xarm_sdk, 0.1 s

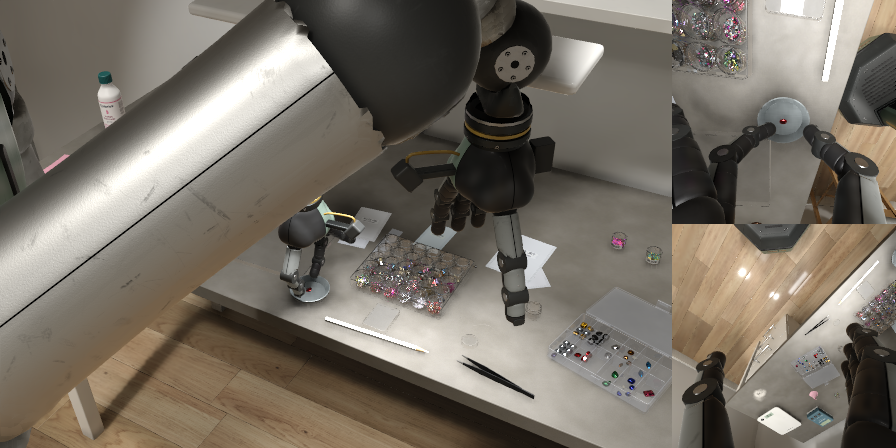R 559 36 341, 0 0 -100, 0 100 0, 126, tips 0 -75 145, 23 74 147, 0 74 147, -23 74 147. L 438 409 40, 0 0 -100, -68 -73 0, 29, tips 0 31 145, 23 -102 130, 0 -16 147, -23 -102 130. Camera 283 -529 860, 17 78 -60, 97 -24 -4
right.set_servo_cartesian([558.9, 36.4, 340.9, -179.9, -0.1, -180.0])
right.set_gripper_position(850)
right.move_thumb(0.0, -75.3, 145.1)
right.move_index(23.0, 73.6, 146.7)
right.move_middle(0.0, 73.6, 146.7)
right.move_ring(-23.0, 73.6, 146.7)
left.set_servo_cartesian([438.4, 409.4, 39.9, -179.9, 0.3, -42.7])
left.set_gripper_position(199)
left.move_thumb(0.0, 30.7, 145.4)
left.move_index(23.0, -102.0, 129.7)
left.move_middle(0.0, -16.5, 147.0)
left.move_ring(-23.0, -102.0, 129.8)

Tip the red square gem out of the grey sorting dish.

right.set_servo_cartesian([559.0, 36.4, 340.8, -179.9, 0.0, -180.0])
left.set_gripper_position(113)
left.move_thumb(0.0, 18.2, 145.4)
left.move_index(23.0, -103.6, 129.1)
left.move_middle(0.0, -15.0, 147.0)
left.move_ring(-23.0, -103.6, 129.1)
